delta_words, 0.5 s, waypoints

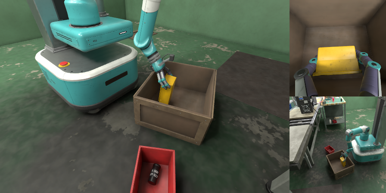R 121 389 586, 55 79 -27, -40 -3 -91, 74, tips 0 -46 122, 10 42 123, -10 42 123. Camera 540, 0 63 77, 100 0 0

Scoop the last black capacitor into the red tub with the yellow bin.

R left 40 down 1 away 9 tipaway 1 tipleft 2 close 15t500533496i500473497m500474497
